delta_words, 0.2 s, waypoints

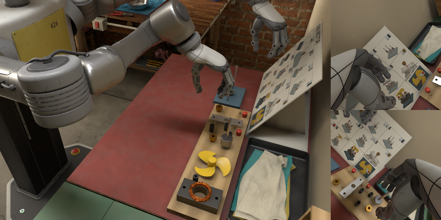R 130 478 688, 2 100 -1, 99 -2 -14, 42, tips 14 22 134, 25 80 136, 7 80 135, -11 81 131. L 319 444 856, -1 100 -6, -67 4 74, 39, tips 14 -23 134, 25 -79 136, 7 -79 135, -11 -80 132. Base. Camera 677, 0 63 78, 100 -1 0

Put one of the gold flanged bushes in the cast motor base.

R right 1 away 2 tipaway 0 close 1t500500500i500500500m500500500r500500500 L down 1 away 2 tipaway 0t500500500i500500500m500500500r500500500 B500553500
